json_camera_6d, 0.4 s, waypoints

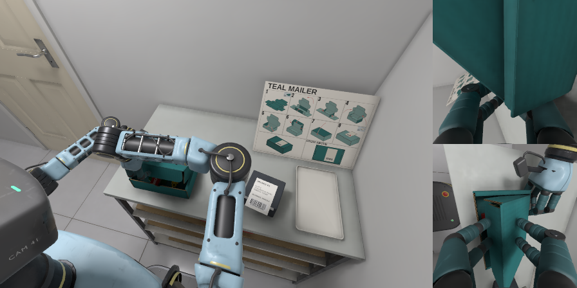R -243 68 747, 10 32 94, 21 -93 30, 40, tips 19 -30 131, 19 26 130, -19 26 130, -19 -28 130. L -216 30 888, 88 44 17, -39 49 78, 0, tips 19 6 130, 19 -6 130, -19 -6 130, -19 6 130. Base. Camera 1548, -1 -63 -78
{"right": {"position": [-0.243, 0.068, 0.747], "rotation": [-0.972, -0.167, 0.163, 0.210, -0.932, 0.296], "gripper": 0.040, "thumb": [0.019, -0.030, 0.131], "index": [0.019, 0.026, 0.130], "middle": [-0.019, 0.026, 0.130], "ring": [-0.019, -0.028, 0.130]}, "left": {"position": [-0.216, 0.030, 0.888], "rotation": [-0.254, 0.753, -0.607, -0.394, 0.493, 0.776], "gripper": 0.000, "thumb": [0.019, 0.006, 0.130], "index": [0.019, -0.006, 0.130], "middle": [-0.019, -0.006, 0.130], "ring": [-0.019, 0.006, 0.130]}, "base": [0.000, 0.000, 0.000]}

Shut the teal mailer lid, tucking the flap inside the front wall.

{"right": {"position": [-0.247, 0.094, 0.760], "rotation": [-0.974, -0.164, 0.156, 0.186, -0.972, 0.141], "gripper": 0.017, "thumb": [0.019, -0.023, 0.129], "index": [0.019, 0.018, 0.129], "middle": [-0.019, 0.019, 0.129], "ring": [-0.019, -0.020, 0.129]}, "left": {"position": [-0.216, 0.030, 0.889], "rotation": [-0.249, 0.752, -0.610, -0.396, 0.495, 0.773], "gripper": 0.000, "thumb": [0.019, -0.005, 0.125], "index": [0.019, 0.013, 0.121], "middle": [-0.019, 0.012, 0.121], "ring": [-0.019, -0.013, 0.121]}, "base": [0.000, 0.000, 0.000]}
